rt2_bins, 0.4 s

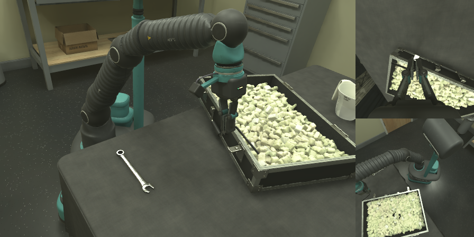R 425 513 152, 13 17 -98, -71 -67 -21, 4. Camera 977 429 540, -82 -6 -57, -13 99 8

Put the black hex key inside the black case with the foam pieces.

0 104 182 131 128 103 215 255
